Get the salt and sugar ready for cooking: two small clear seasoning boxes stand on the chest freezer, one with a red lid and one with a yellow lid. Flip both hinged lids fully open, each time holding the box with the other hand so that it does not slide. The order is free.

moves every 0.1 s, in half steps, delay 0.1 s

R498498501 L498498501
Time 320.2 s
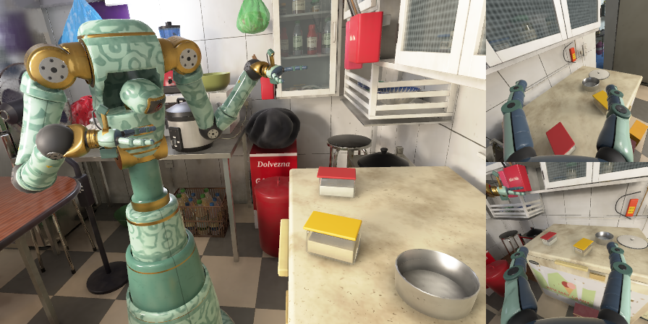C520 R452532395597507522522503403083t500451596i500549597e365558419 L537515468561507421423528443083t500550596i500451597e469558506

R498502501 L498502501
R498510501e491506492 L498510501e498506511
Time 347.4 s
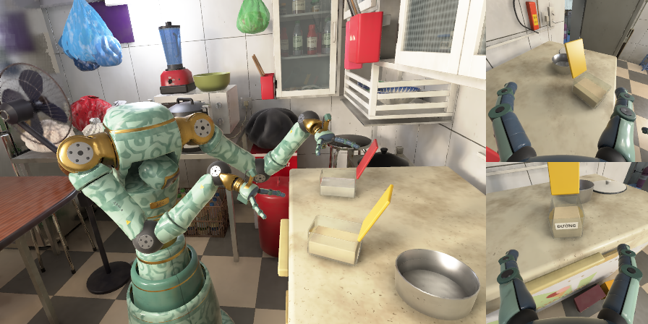C520 R514588412580538453450499414083t500442591i500558592e430606416 L560563434526526407404500474083t500558592i500443591e509596492

hold
hold
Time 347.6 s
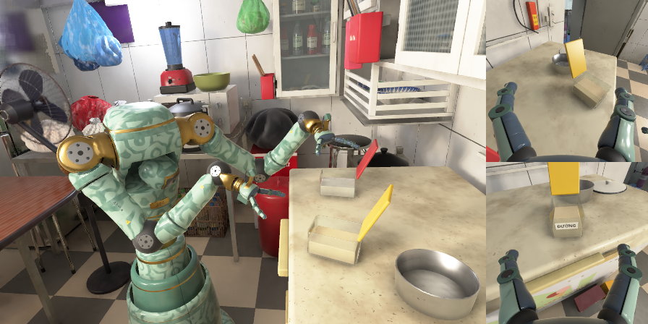C520 R514588412580538453450500414083t500442591i500558592e430606416 L560563434526526407404500474083t500558592i500443591e509596492

hold
hold
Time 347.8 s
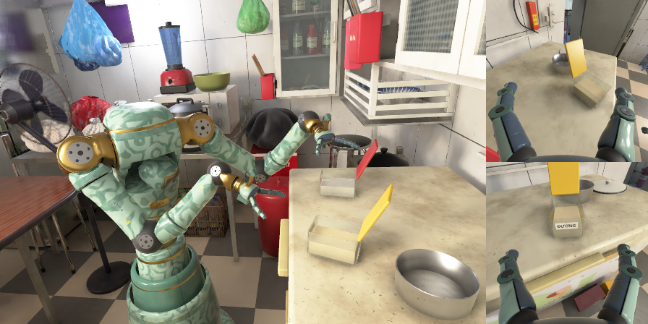C520 R514588412580538453450500414083t500442591i500558592e430606416 L560563434526526407404500474083t500558592i500443591e509596492

hold
hold
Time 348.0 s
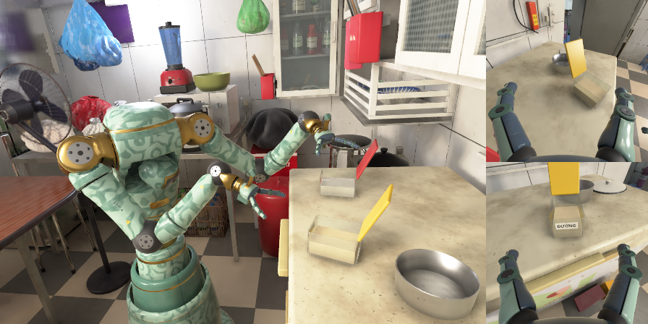C520 R514588412580538453450500414083t500442591i500558592e430606416 L560563434526526407404500474083t500558592i500443591e509596492

hold
hold
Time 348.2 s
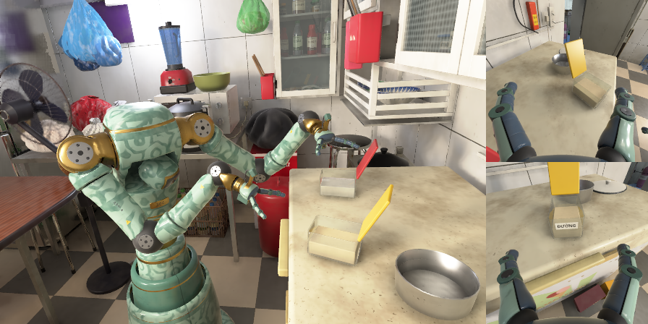C520 R514588412580538453450500414083t500442591i500558592e430606416 L560563434526526407404500474083t500558592i500443591e509596492

done
